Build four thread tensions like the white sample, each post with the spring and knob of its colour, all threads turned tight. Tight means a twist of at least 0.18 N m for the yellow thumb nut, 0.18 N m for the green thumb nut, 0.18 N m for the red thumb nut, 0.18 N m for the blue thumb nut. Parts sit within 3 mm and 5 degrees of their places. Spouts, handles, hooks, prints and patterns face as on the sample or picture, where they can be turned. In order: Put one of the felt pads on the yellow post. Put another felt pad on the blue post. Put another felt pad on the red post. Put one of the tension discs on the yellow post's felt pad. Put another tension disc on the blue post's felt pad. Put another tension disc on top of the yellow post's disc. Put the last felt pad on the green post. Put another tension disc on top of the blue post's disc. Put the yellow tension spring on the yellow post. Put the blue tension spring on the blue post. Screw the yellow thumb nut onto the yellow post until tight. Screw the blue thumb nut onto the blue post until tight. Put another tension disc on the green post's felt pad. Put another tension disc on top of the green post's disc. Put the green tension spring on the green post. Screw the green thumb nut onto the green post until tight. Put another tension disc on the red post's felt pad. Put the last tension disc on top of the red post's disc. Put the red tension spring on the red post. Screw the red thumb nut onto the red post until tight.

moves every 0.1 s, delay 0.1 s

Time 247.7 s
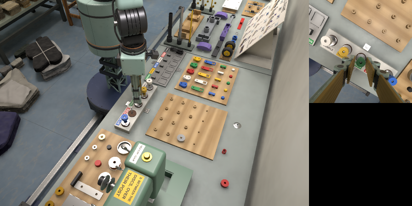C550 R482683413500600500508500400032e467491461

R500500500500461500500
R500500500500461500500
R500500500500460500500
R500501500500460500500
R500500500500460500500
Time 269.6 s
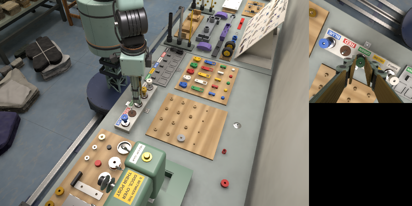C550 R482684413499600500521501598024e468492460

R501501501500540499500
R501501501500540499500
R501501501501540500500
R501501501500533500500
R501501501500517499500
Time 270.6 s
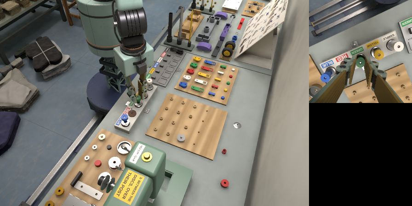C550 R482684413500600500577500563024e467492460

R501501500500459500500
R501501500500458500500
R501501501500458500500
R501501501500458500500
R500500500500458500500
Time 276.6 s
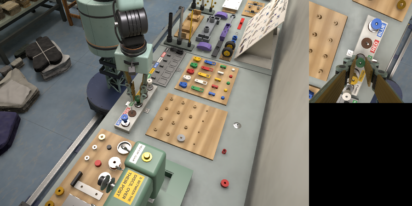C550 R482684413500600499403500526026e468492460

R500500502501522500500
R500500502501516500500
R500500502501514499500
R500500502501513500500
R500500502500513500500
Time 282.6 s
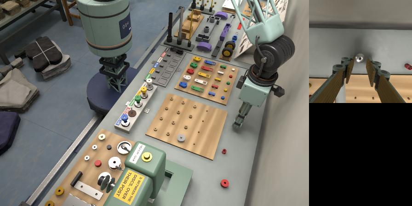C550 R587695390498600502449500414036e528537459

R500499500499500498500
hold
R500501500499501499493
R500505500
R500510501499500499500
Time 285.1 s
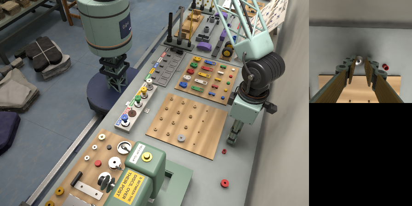C550 R578697374501600500449500414020e521543450

R520489494500491500500
R519498494499492501500
R514506495499495500500
R507506498
hold
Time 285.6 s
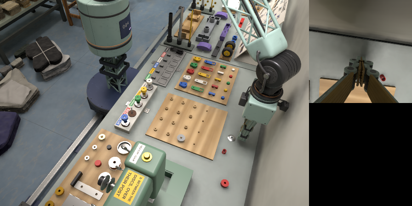C550 R586695371500600500460500408000e525547451

hold
R500500500500500500500
hold
hold
R499507499
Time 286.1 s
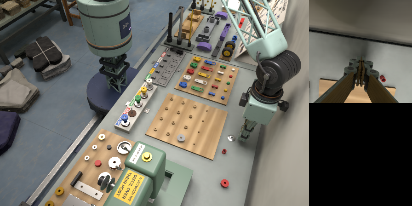C550 R586695372500600500460500408000e525547451

R499513498
R500514498
R499508500
R495503502
R491502505
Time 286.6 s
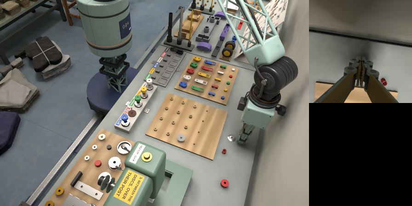C550 R586699371500600500460500408000e525551450

R488502506
R485502507
R486502506
R488502506
R493502504
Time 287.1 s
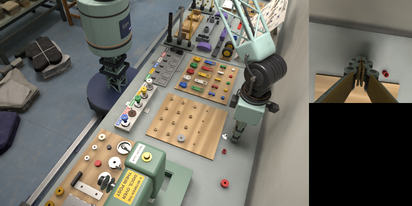C550 R579699374501600499460500408000e522545450

hold
hold
R500502498
R502501496
R502501495
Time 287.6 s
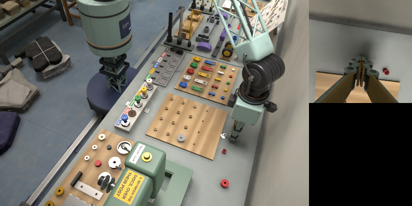C550 R578699374500600500460500408000e522544450

hold
hold
hold
R498501501
R496500502
R493495503
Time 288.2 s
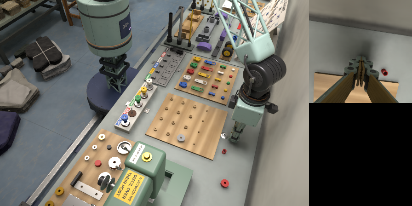C550 R578699373500600500460500408000e522545450

R492489504
R489486505
R488488505
R488493505
R490496504
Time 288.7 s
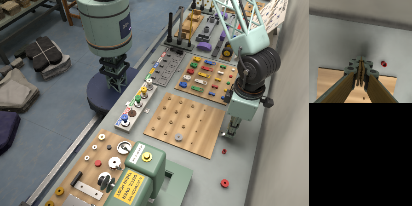C550 R573694375501600499460499408000e518536452

R493499503
hold
hold
hold
R497502501
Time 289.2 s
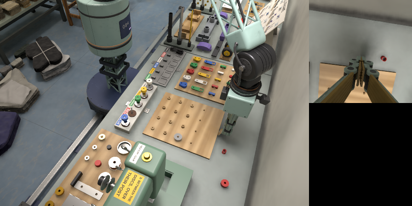C550 R571692376501600499460500408000e517534452

R494501502
R494501502
R496502502
hold
hold
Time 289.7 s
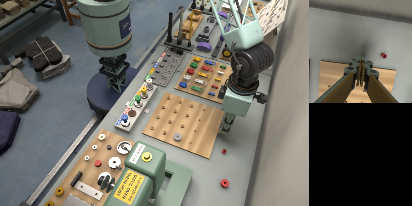C550 R569692377501600500460500408000e516533452

hold
R500501500
R500499500
R501497499
R501494499
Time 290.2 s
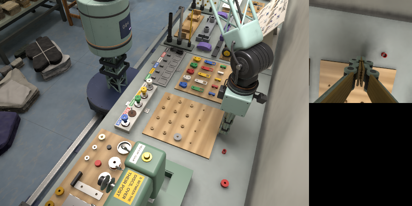C550 R568692377500600500460500408000e515532452

hold
hold
hold
hold
R502499503500500500540
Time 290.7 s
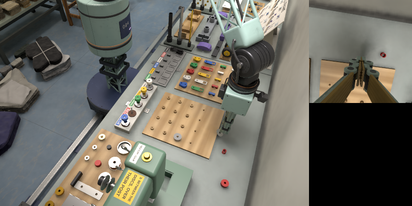C550 R569690377500600500460500408000e515532453

R503500506
R502500505
hold
hold
hold
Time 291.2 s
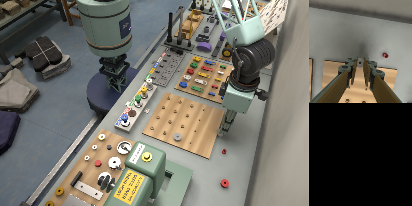C550 R569690379500600499460500408025e516531454

hold
hold
hold
R479500509500500500460
R462500517
R470500513
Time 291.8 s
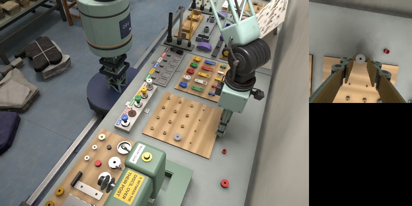C550 R564691381500600500460500408039e514529454

R491503505
R500510501
R500511499
R500513499
R500512500
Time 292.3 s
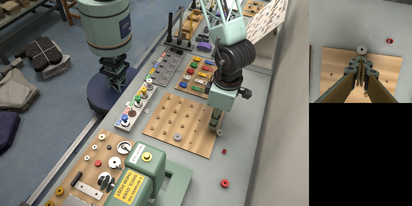C550 R559695383500600500460500408000e512527453

R500508501
R500506500
R502502499
R505501498
R507501497
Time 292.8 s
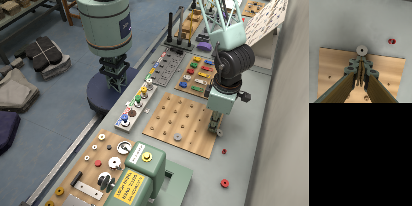C550 R559697383500600500460500408000e512529452

R508501496
R507501496
R506500497
hold
R502501500
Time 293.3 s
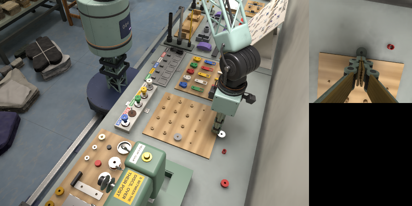C550 R563697382500600500460500408000e514531452

hold
hold
R504493498
R511486495
R523486489
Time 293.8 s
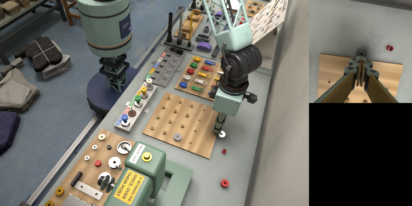C550 R564695381500600500460500408000e514531452

R532495484
R529504486
R519508491
R509506495
hold
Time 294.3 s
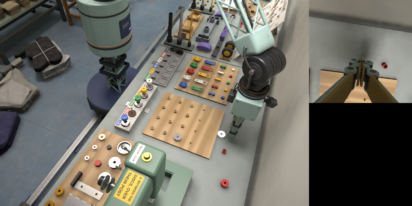C550 R577695375499600500460500408000e520539451

hold
hold
R499507500
R498513501
R499514501
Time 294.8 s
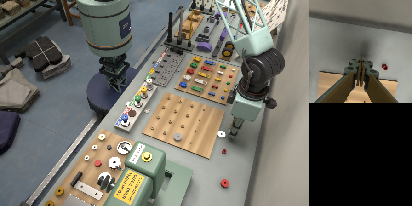C550 R576697375500600500460500408000e520540451

R499508500
R497503501
R495502502
R495502502
hold
